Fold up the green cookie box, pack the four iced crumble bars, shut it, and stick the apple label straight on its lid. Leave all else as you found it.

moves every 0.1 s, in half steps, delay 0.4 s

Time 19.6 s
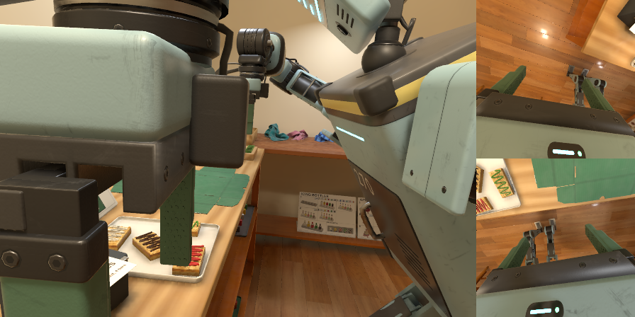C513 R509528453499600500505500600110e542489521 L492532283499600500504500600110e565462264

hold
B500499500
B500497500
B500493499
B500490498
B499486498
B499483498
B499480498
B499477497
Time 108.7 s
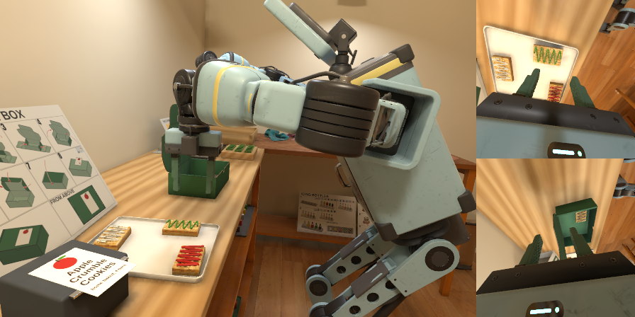C513 R464528547491594467599503483054e536490598 L480557407500600500600500492060e536510357

L507570452500496500500
L501554478
L501520494
hold
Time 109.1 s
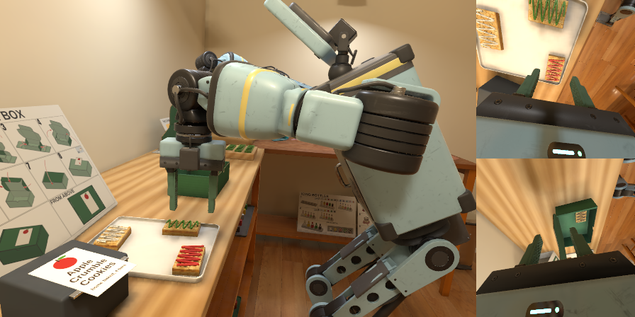C513 R464528547492594467599503483054e536490598 L483560384499600501600501497060e550513349

hold
hold
L497528501
L496552503
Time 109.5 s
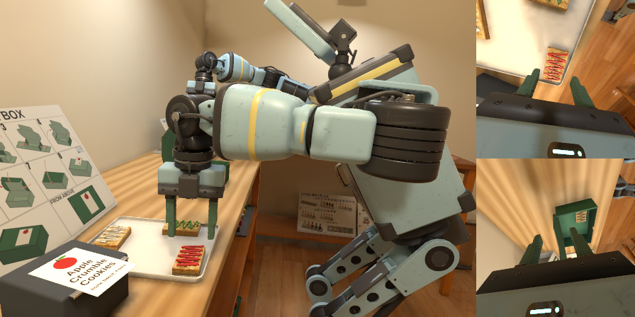C513 R464528547492594467599503483054e536490598 L483569380500600501600500498060e554515348

L498554504
L499540502
L500528500
L500518500
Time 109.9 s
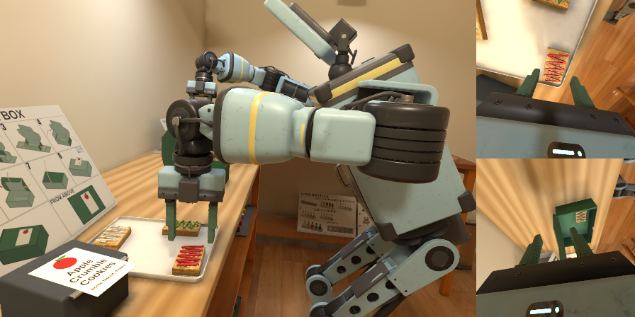C513 R464528547492594467599503483054e536490598 L483573380500600500600500498060e554515348

hold
L500502500
L500500500500500500484
hold
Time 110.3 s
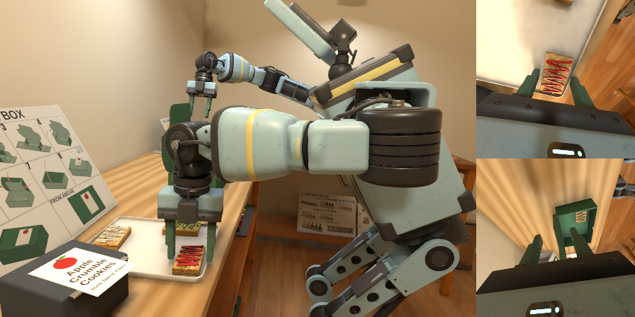C513 R464528547492594467599503483054e536490598 L483581381500600500600500498060e553517348

hold
hold
hold
L500490500500500500496
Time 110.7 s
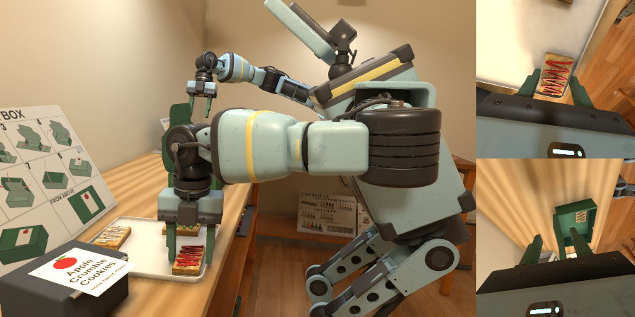C513 R464528547492594467599503483054e536490598 L483581380500600500600500498050e553517348

L500472500
L499438502
L499414506
L495412529500502500500
Re500502500 L492428556e465478514
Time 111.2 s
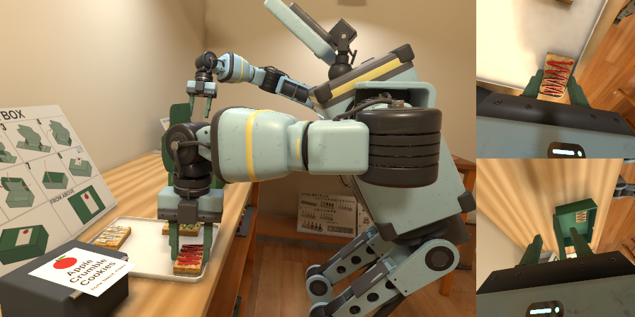C513 R464528547492594467599503483054e536490598 L483580380500600500600500498047e553517348

L487456580498504499500
L487480595498504499500
L485496603501504498500
L485498603502504501500
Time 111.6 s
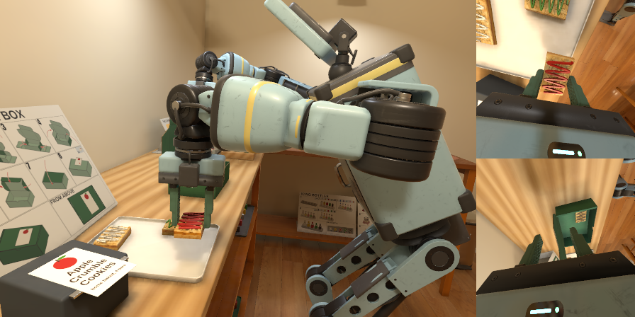C513 R464528546492594467599503483054e536490598 L482563385499600501600501497047e552515348

L485498603502504501500
L485498603500506500500e432486550
L485498603e434484556
L483498602500504500500e437486559
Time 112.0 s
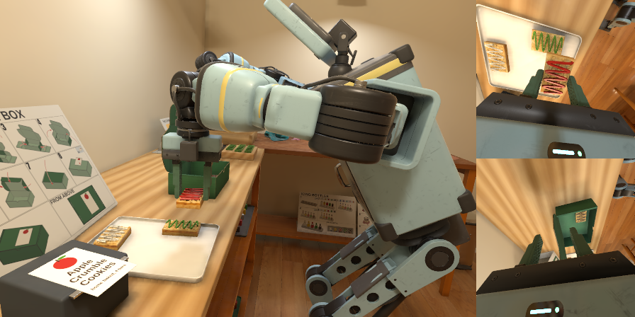C513 R464528547492594467599503483054e536491598 L480559405500600500600500495047e540511354

L485498603502504501500
L486498602502504501500
L489498603500504500500
L494500603500506500500e448490577
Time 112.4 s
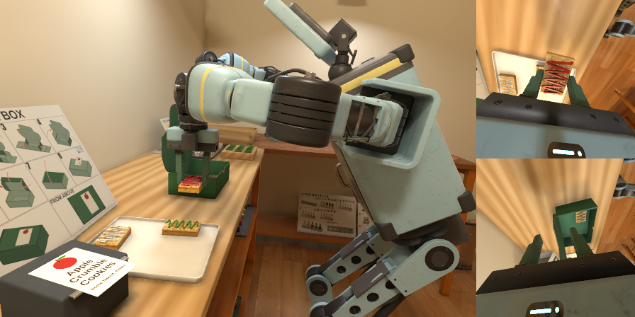C513 R464528547492594467599503483054e536490598 L476558427500600500600500491047e526509365

L500502604e457490577
L506504602500504500500e461496579
L509502604502504501500e466498579
Re500502500 L514508603e472502584
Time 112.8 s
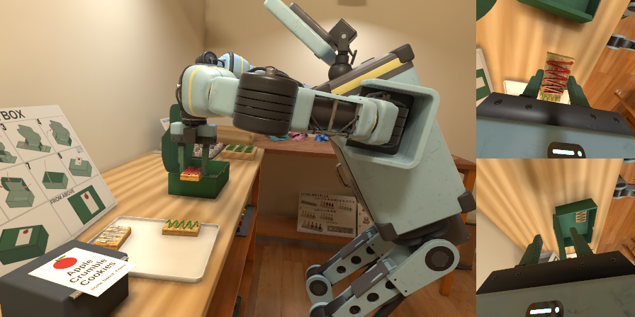C513 R464528547492594467599503483054e536490598 L474558450500600500599500488047e513507380

L514506603500502500500e475498587
L513502596
L511508558
L504502520
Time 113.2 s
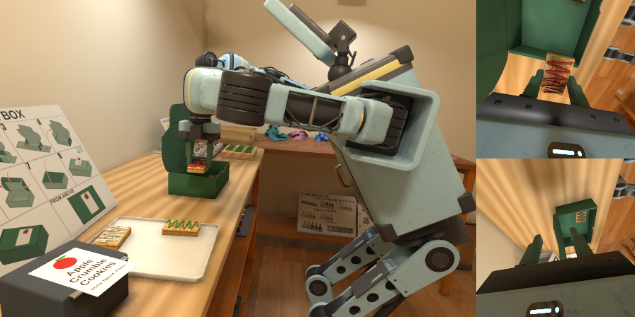C513 R464529547492594467599503483054e536491598 L476559472500600500599500485047e504506398

L500500500
hold
hold
hold
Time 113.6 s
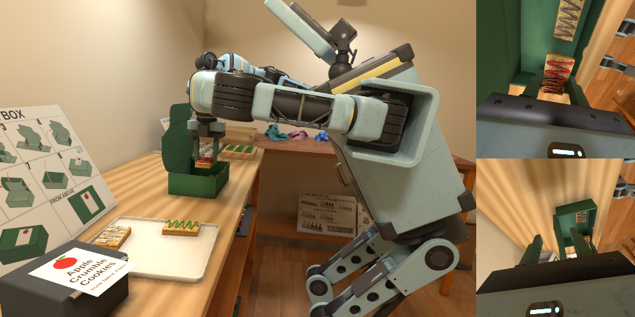C513 R464528547492594467599503483054e536490598 L478560488500600500599500484047e500506414

L501532498
L501566498
L501578498
L498566499e499526497
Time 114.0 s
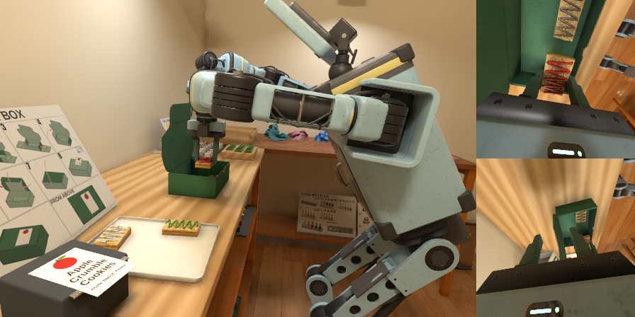C513 R464528547492594467599503483054e536490598 L478560488500600500599500484047e500506414

L500552500e499520502
L499536502
L499526502
L500520500500498500510
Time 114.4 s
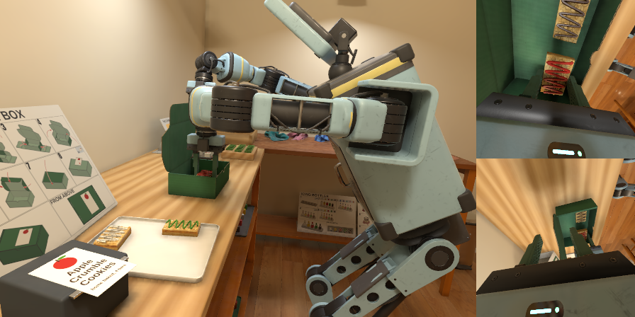C513 R463528547492594467599503483054e536490598 L478573488500600500599500484047e500512414

L500508500500498500507
L500502500
hold
hold
